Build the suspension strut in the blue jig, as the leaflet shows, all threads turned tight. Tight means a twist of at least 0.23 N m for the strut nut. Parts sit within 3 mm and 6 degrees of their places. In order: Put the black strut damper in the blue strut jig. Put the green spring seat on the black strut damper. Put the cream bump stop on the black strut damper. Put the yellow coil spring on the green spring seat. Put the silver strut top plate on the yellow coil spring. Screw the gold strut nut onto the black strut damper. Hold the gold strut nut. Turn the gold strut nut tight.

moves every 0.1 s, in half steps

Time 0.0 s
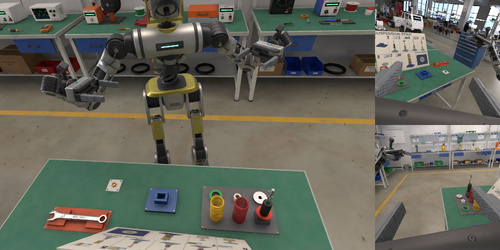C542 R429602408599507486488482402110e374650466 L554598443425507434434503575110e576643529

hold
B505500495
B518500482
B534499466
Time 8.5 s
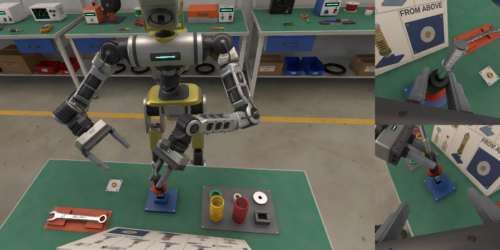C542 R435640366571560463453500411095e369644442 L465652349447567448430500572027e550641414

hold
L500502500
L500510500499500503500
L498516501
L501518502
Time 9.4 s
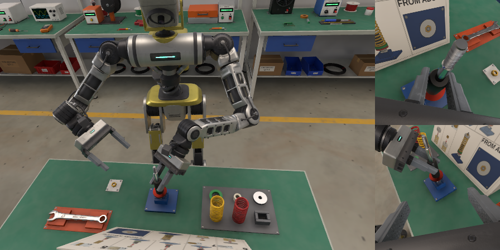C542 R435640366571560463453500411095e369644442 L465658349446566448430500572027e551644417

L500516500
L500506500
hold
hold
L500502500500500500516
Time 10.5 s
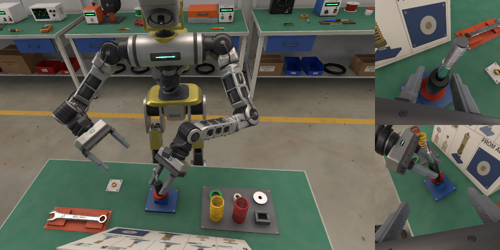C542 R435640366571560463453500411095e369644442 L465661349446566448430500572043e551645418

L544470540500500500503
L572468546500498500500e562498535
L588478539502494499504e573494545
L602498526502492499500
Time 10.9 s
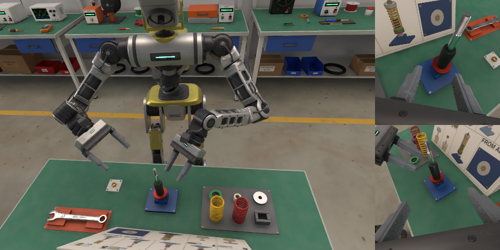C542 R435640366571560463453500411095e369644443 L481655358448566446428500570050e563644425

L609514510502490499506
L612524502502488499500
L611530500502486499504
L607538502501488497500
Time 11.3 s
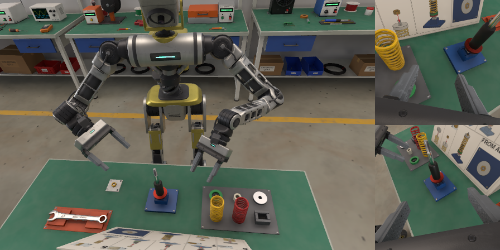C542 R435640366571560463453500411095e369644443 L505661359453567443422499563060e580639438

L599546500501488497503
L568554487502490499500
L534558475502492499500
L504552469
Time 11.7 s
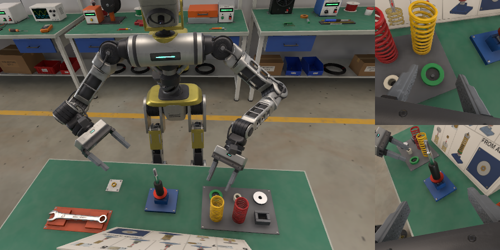C542 R435640366571560463453500411095e369644443 L517672356457568441418499558063e585636445

L486538469
L485520481
hold
hold
L500500500
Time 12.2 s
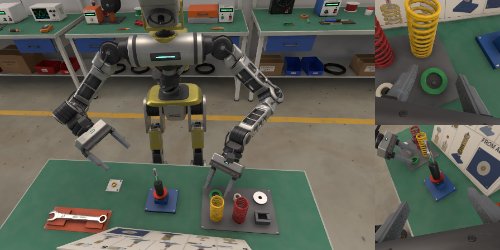C542 R435640366571560463453500411095e369644442 L515676352458568440418500558063e581640443

L500502500
L500512496
L499522494
L497526495
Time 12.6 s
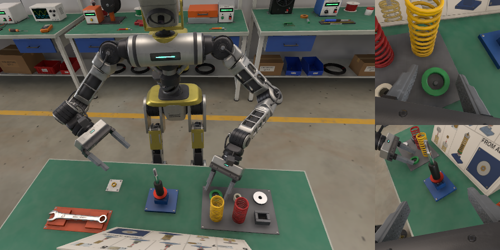C542 R435640366571560463453500411095e369644442 L515679351458568440418500558063e581641442

L499522498
L500514500
L500504500
hold
hold
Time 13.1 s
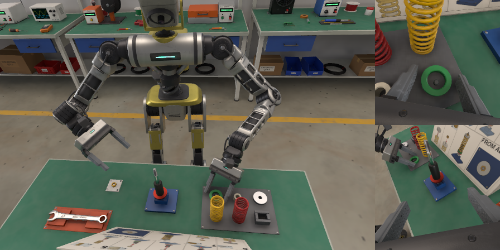C542 R435640366571560463453500411095e369644442 L515682351458568440418500558063e580642443

L500500500500500500460
L500500500500500500460
L500500500500500500460
L500500500500500500490
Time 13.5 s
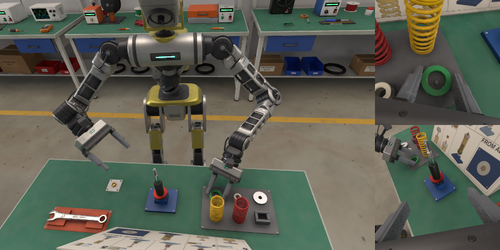C542 R435640366571560463453500411095e369644442 L515682351458568440418500558047e580642443

L498484501500500500490
L496456500500502500490
L486426498
L472410499500506500500
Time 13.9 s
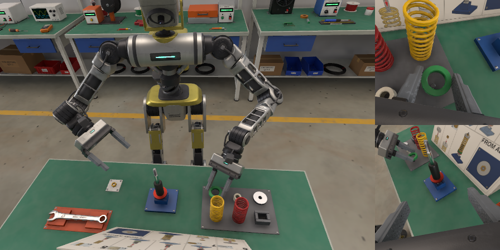C542 R435640366571560463453500411095e369644442 L513673351457568441419500558047e581640441

L462402500500508500500
L459398499500508500500
L456400498500508500500
L449406497500508500500
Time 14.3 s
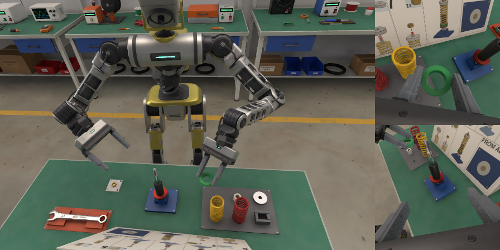C542 R435640366571560463453500411095e369644442 L506654351454568443422500562047e578636431

L436416498500508500500
L422426498500508500500
L410440497500508500500
L402458497500508500500
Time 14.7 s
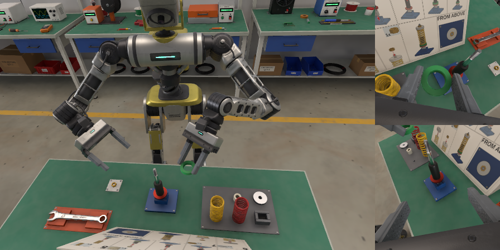C542 R435640366571560463453500412095e369644442 L489635350451568446426500568047e567633417

L398468495498508501500
L398474495498508501500
L418494498500506500500
L452530498
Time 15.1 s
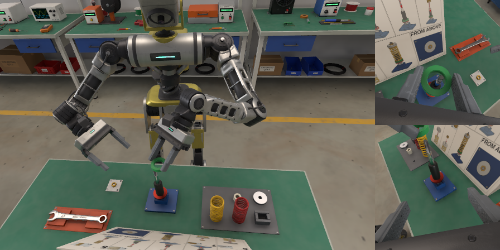C542 R435640366571560463453500412095e369644442 L468631350448568449430500572047e551631406

L481558499
L496574500
L500572500
L501564502
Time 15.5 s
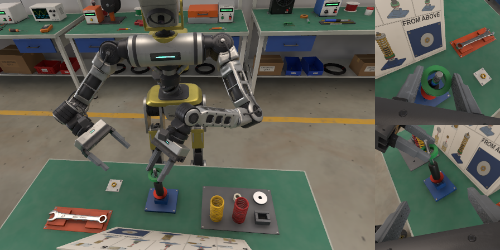C542 R435640366571560463453500411095e369644442 L465645349448568449430500572047e551637410

L503544501
L502522499
hold
hold
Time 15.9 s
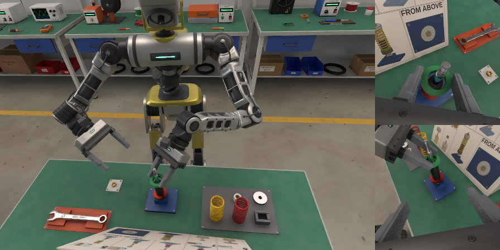C542 R435640366571560463453500411095e369644442 L465651349448568449430500572047e552639413

hold
L498508501500502500500
L498518501
L498534501
L500546500
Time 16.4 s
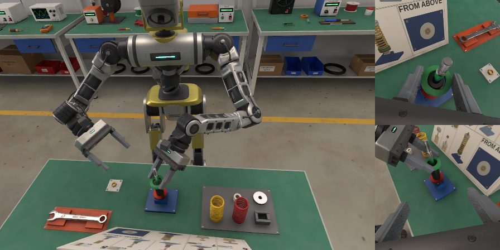C542 R435640366571560463453500411095e369644442 L465655349447568449431500572047e552640414

L500556500
L500560500
L498550501
L500532500
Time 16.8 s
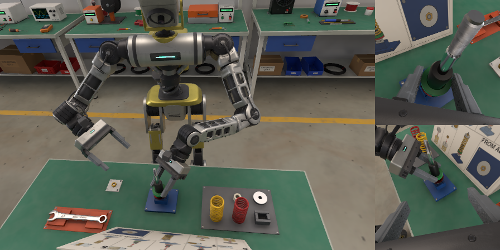C542 R435640366571560463453500411095e369644442 L465666349447568449431500572047e552644418

L500516500
hold
hold
L500502500500500500516
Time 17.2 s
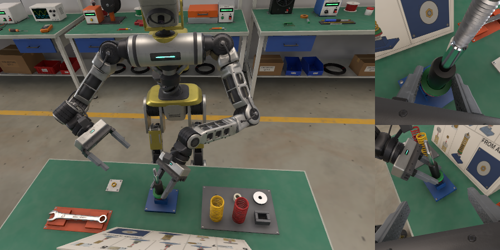C542 R435640366571560463453500411095e369644442 L465668349447568449431500572047e552645418

hold
hold
hold
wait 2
L518490518
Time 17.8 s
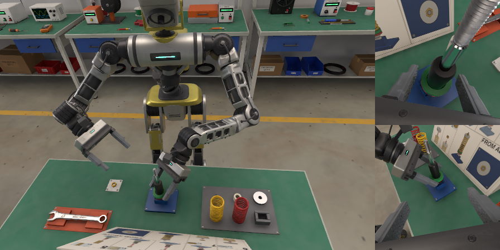C542 R435640366571560463453500411095e369644442 L465668350447568449431500572063e552645418

L541482535500498500497
L567484542500494500500
L585490537500490500496
L595500527502488499500
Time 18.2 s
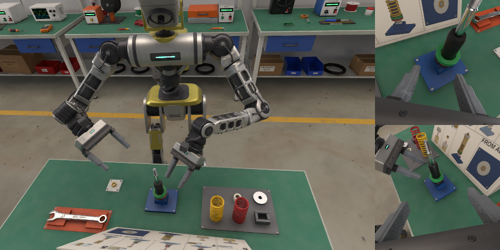C542 R435640366571560463453500411095e369644443 L481665358450568446427500568056e564645426

L600506518502486499497
L602508505500484500500
L602506496500482500496
L601506485500482500500e556462538
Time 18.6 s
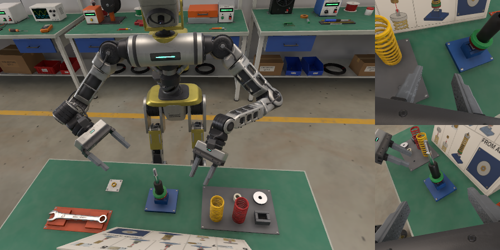C542 R435640366571560463453500411095e369644443 L500667359456568442420500560049e579640437

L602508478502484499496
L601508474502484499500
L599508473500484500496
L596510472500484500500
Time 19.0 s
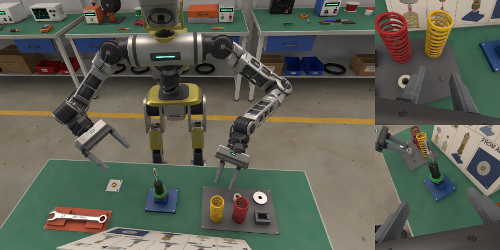C542 R435640366571560463453500411095e369644443 L524668353464569437413500549041e588632444

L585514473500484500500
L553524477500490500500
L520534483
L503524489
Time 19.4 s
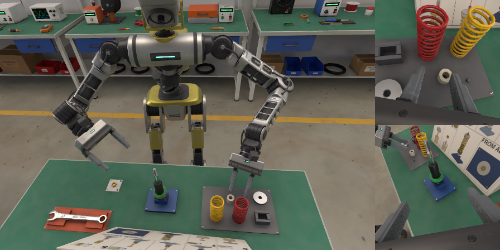C542 R435640366571560463453500412095e369644443 L534674349468569435410500544041e590630446

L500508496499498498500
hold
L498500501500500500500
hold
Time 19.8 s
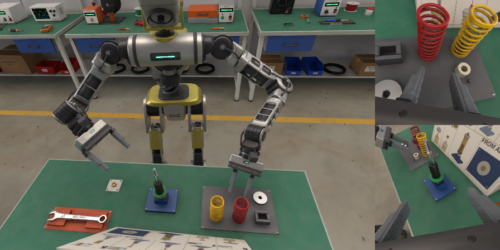C542 R435640366571560463453500411095e369644443 L534674349468569435410500543041e589631445

hold
L480500497500502500500
L459500495500506500500
L446500492500508500500
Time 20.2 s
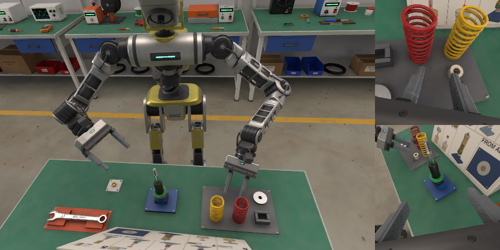C542 R435640366571560463453500412095e369644443 L528674348467569436411500546041e587633444

L445498490500508500500
L449500493500508500500
L459500495500506500500
L478500498
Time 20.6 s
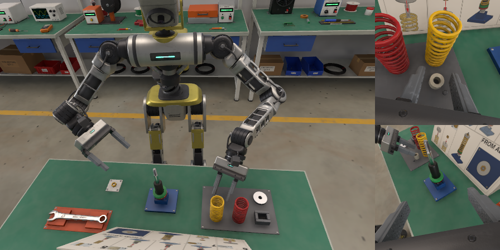C542 R435640366571560463453500412095e369644443 L519674346464569437413500550041e582637439

L493500499
hold
hold
L498514496
L497530495500502500500
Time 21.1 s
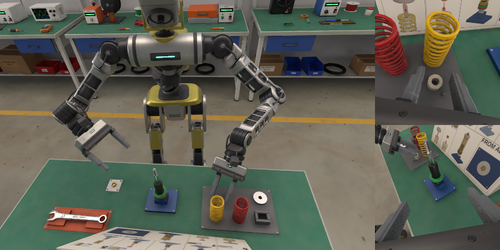C542 R435640366571560463453500411095e369644443 L518674346463569437414500550041e581638438

L496534497
L497528499
L500518500
hold
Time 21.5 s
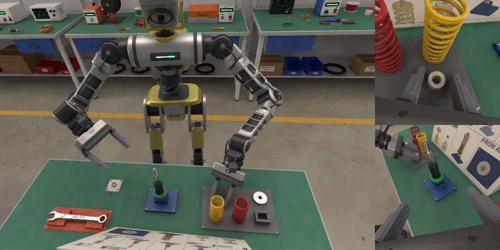C542 R435640366571560463453500411095e369644443 L517681345463569438414500551041e579640438

hold
hold
L500500500500500500460
hold
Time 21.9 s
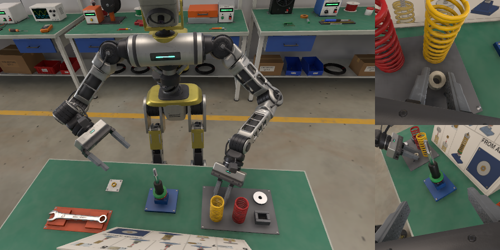C542 R435640366571560463453500411095e369644443 L517681345463569438414500551025e579640438

hold
hold
L500484500
L500456500
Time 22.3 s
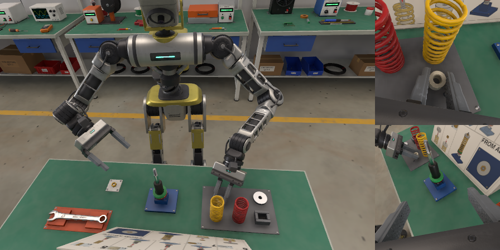C542 R435640366571560463453500411095e369644443 L517680345463569438414500551024e580639438

L494430501e515476485
L480418501500504500500
L465412502500508500500
L452410503500510500500
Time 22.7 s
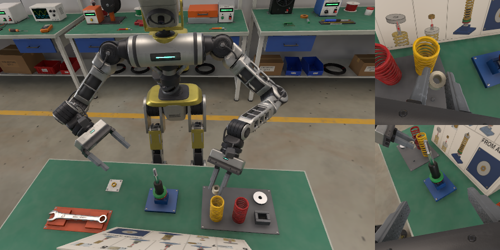C542 R435640366571560463453500411095e369644442 L512661346461569439416500554024e581635434

L439412505500512500500
L428418504500512500500
L420426506500512500500
L411434506500514500500
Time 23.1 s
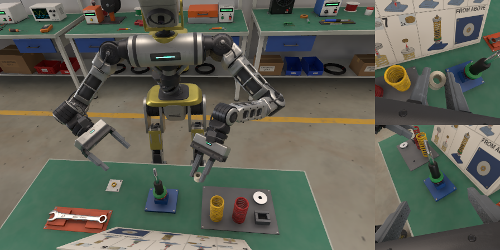C542 R435640366571560463453500412095e369644442 L496644347455569442421500561024e574632423

L406442506500514500500
L403450505501512502500
L402454506499512503500
L404456507498512501500
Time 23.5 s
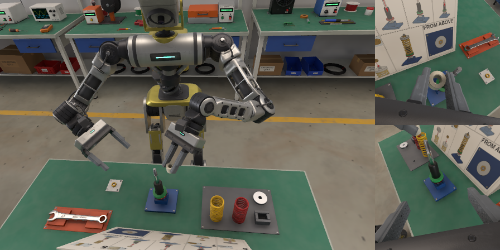C542 R435640366571560463453500412095e369644442 L475633348450568447427500569024e560630410

L420470506500510500500
L446496504500506500500
L471510501498504501500
hold
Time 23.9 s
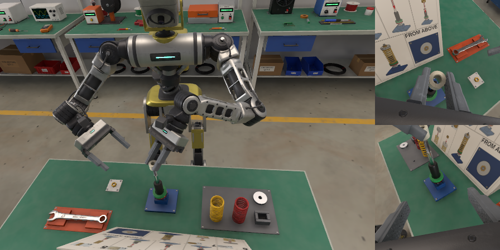C542 R435640366571560463453500411095e369644442 L465632349447568449431500572024e551628405

hold
hold
hold
L500508500502500499500
L502518499
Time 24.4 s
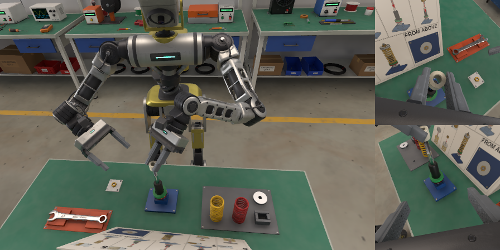C542 R435640366571560463453500411095e369644442 L465633349448569449431500572024e551629405

L500524500502500499500
L502530499
L501544502
L501556502
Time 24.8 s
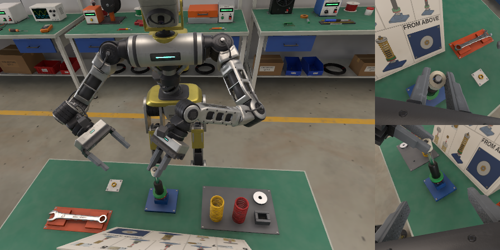C542 R435640366571560463453500411095e369644442 L465641349448569450431500572024e552632407

L500556500
L500552500
L500540500
L500528500
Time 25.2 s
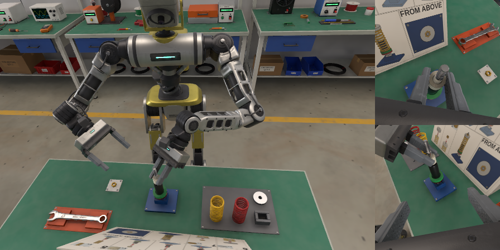C542 R435640366571560463453500411095e369644442 L465650349448569450431500572024e553636411

L500514500
hold
hold
L501502502502500499516
hold
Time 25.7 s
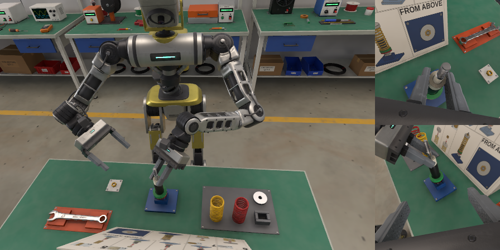C542 R435640366571560463453500411095e369644442 L465652349448569450431500572024e553637411

L500502500500500500500
hold
hold
hold
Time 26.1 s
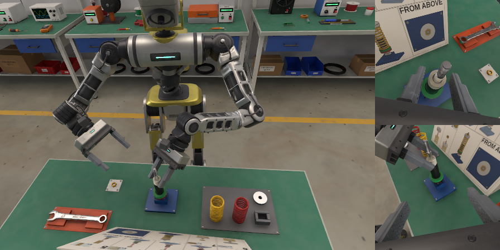C542 R435640366571560463453500411095e369644442 L465652349448569450431500572040e553637411

L519484519
L540464538500498500503
L554444542500494500500
L557434531500488500505
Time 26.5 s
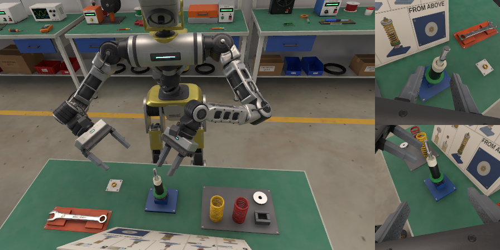C542 R435640366571560463453500411095e369644442 L474643356449569448428500570048e560635414

L574450495498478501500
L592478461498470501505
L602498444500468500500
L604506443500470500505
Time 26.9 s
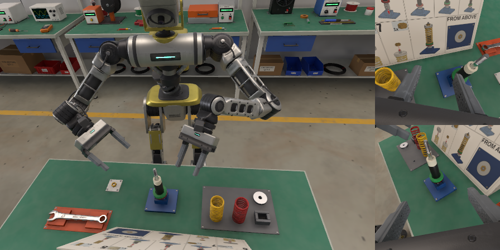C542 R435640366571560463453500411095e369644442 L491639350460568439417500556053e569632417

L604510443498470501500
L598516446498472501500
L578530455498478501500
L553542463499484498500
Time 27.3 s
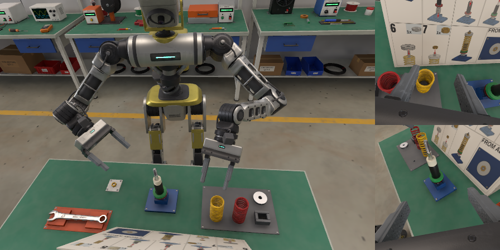C542 R435640366571560463453500411095e369644442 L512644338473567431407500537058e576631423

L526550477499492498500
L505550488500498500503
L498532496
L497510499
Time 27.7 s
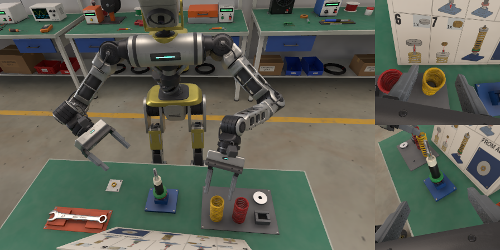C542 R435640366571560463453500411095e369644442 L514652335474568431406500535061e575634425

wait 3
L500500500
hold
hold
L499514489498500501500
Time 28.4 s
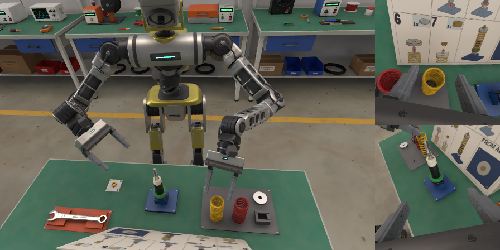C542 R435640366571560463453500411095e369644442 L514652335474568431406500535061e575634425

L496530480
L495538482
L499536489
L501534497
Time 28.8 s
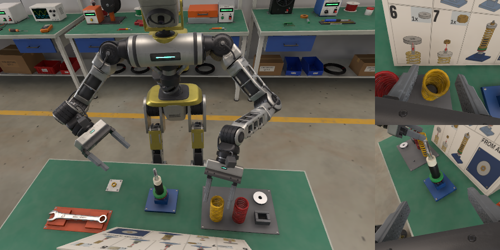C542 R435640366571560463453500411095e369644442 L513660332474567430406500535061e573637425

L500532500
L500520500
L500506500
hold
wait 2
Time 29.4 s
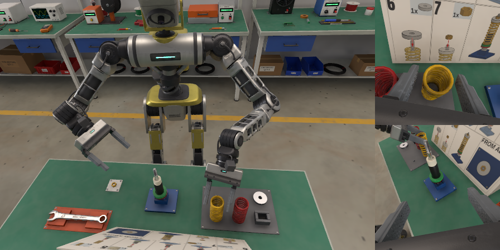C542 R435640366571560463453500411095e369644442 L513664332474567430406500535061e572638426

L500500500500500500460
L500500500500500500460
L500500500500500500460
L500500500500500500490
L500496500500500500490
